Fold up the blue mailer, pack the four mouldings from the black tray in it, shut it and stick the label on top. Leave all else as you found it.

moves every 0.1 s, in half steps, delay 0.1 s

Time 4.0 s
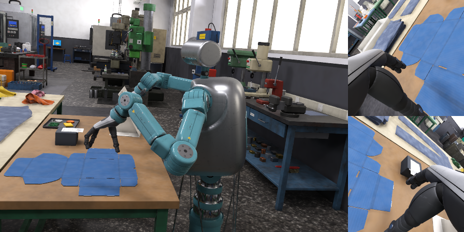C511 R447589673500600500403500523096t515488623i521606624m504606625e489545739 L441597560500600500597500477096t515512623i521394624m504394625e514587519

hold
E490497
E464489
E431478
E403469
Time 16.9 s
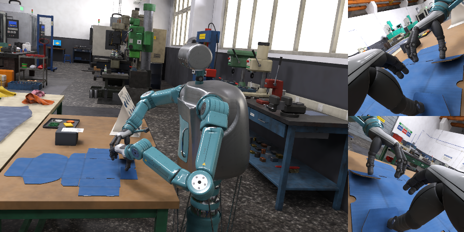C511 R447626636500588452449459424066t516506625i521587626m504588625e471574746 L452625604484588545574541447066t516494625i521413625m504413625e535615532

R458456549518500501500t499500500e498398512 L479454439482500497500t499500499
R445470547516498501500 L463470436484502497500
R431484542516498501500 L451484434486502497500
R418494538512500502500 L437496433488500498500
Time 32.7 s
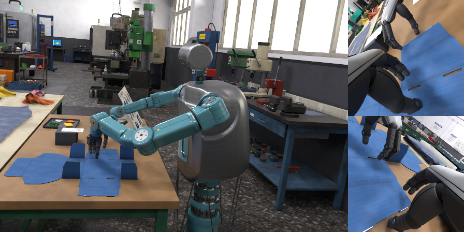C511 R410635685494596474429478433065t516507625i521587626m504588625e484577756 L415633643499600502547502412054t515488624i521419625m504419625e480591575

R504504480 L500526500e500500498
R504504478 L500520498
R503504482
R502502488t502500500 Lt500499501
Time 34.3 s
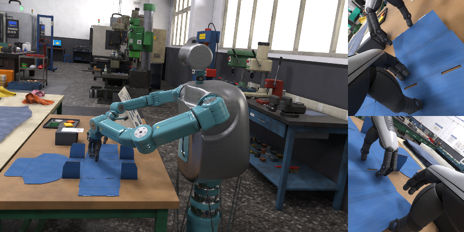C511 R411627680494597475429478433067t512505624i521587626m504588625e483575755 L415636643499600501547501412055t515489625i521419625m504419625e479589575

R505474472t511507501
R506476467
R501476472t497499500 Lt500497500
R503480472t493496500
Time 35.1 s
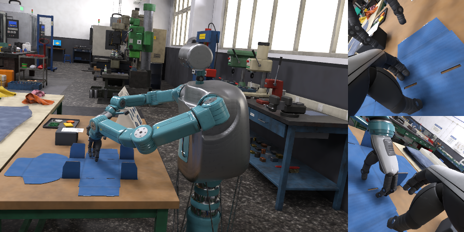C511 R413617669494596474429478433065t516507625i521587626m504588625e479574753 L415636643499600501547501412054t515488624i521419625m504419625e479589575

hold
R497506506
R491522539 Lt500497500
R487542571
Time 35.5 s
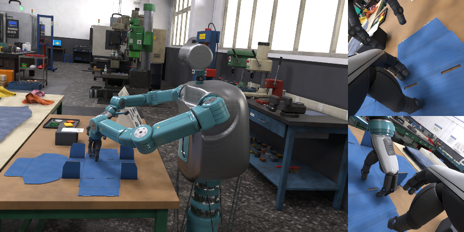C511 R413618670494596474429478433065t515507625i521587626m504588625e479574753 L415636643499600501547501412054t515488625i521419625m504419625e479589575

R486560577
R487568561
R492562533
R496546509e497508495 Lt500497500
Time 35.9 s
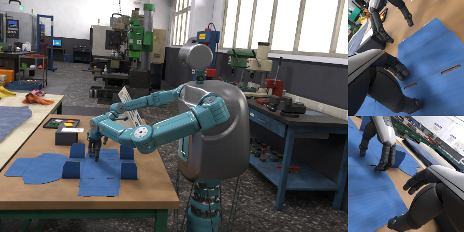C511 R410631684494596474429478433065t515507625i521587626m504588625e484575756 L415636643499600501547501412054t515488625i521419625m504419625e479589575

R500526490
R500508478
R504504476
R503502482
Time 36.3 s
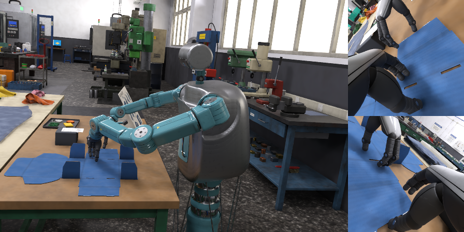C511 R410635682494596474429478433066t514506625i521587626m504588625e483577755 L415636643499600501547501412054t515488624i521419625m504419625e479589575

R502502488t502500500 Lt500497500
Rt504501500
hold
R499502496t506503500
Rt507503500
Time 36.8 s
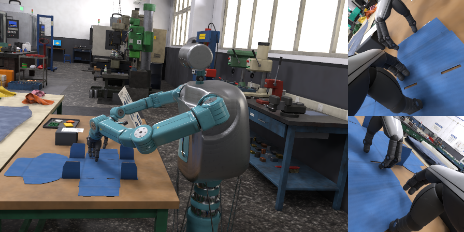C511 R411635681494597475429478433068t511504624i521587626m504588625e483577755 L415636643499600501547501412055t515488624i521419625m504419625e479589575

Rt508504500
R501500496 Lt500496500
R501498496t509505501
R501494494t509505501
R501492494t509505501
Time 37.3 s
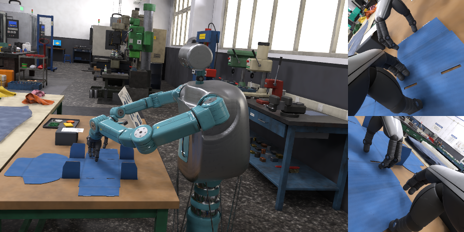C511 R411634681494597475429478433068t512504624i521587626m504588625e483577755 L415636643499600501547501412055t515488624i521419625m504419625e479589575

R501492494t510506501
R501490492
R499488492t511506501
R499486492t511507500 Lt500495500
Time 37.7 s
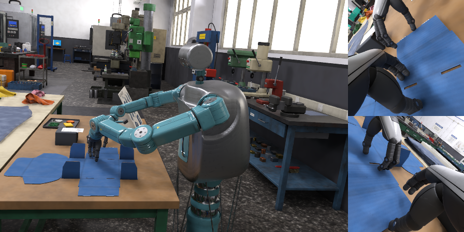C511 R411632681494597475430478433068t513505624i521587626m504588625e483576755 L415636643499600501547501412055t515488624i521419625m504419625e479589575

R502484490t511507500
R502480488
R501478486t511507500
R498476489t498500500
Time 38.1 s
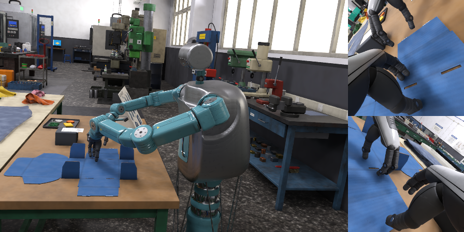C511 R411628679494597475429478433062t522510624i521587626m504588625e483575755 L415636643499600501547501412054t515488624i521419625m504419625e479589575

R500476488t493496500
R501476484t492496500
R502474480
R502476476
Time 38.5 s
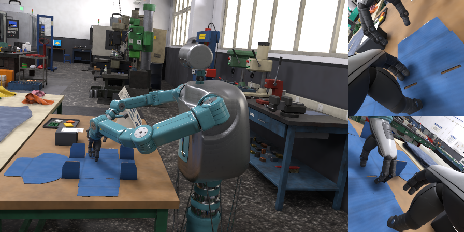C511 R411624677494596474429478433064t517508624i521587626m504588625e482574755 L415636643499600501547501412054t515488624i521419625m504419625e479589575

R503480474
R503482470t500499500 Lt501495501
R503484472
R501492482
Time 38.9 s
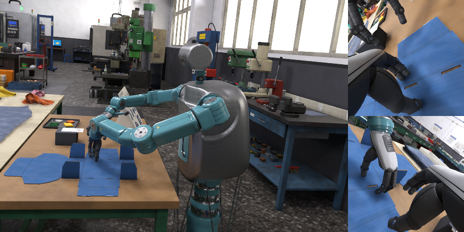C511 R413618670494596474429478433065t515507624i521587626m504588625e480574754 L415636643499600501547501412054t515488624i521419625m504419625e479589575

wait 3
Lt501495500
hold
R496504501 Lt501495499
hold
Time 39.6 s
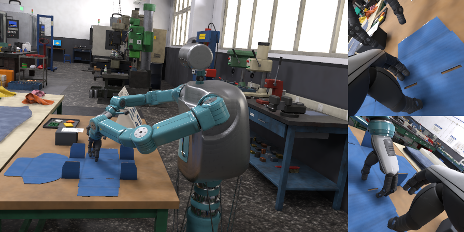C511 R413618669494596474429478433066t515507624i521587626m504588625e479574753 L415636643499600501547501412054t515488625i521419625m504419625e479589575

hold
hold
R485522538
R470544572
R467562579500502500500
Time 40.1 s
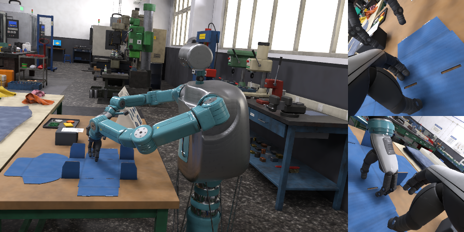C511 R412619671494596474429478433066t515507624i521587626m504588625e480574753 L415636643499600501547501412054t515488624i521419625m504418625e479589575

R475568560
R486562532 Lt500495501
R494548509
R499526492
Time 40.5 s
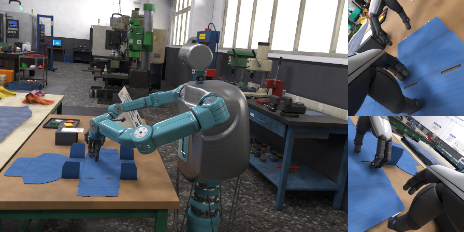C511 R407632684494596474429478434066t515506624i521587626m504588625e483577754 L415636643499600501547501412054t515488624i521419625m504419625e479590575

R501510484
R502506480
R501506482e491496496
R502504488e494496497
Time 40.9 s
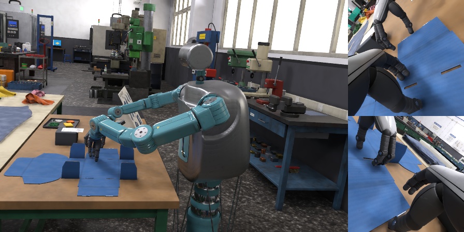C511 R407635682494597475429478434066t514506624i521587626m504588625e482579753 L415636643499600501547501412054t515488625i521419625m504419625e479589575

R501502494
R501498496t503502501 Lt501495500
R499492496
R499488496t503502500
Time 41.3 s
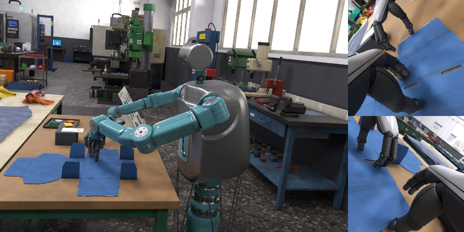C511 R407635681494597475429478433067t513505624i521587626m504588625e481578753 L415636643499600501547501412054t515488625i521419625m504419625e479589575

R498486498t504503500
R499482496t505503500
R499480494t505503500
R500478490
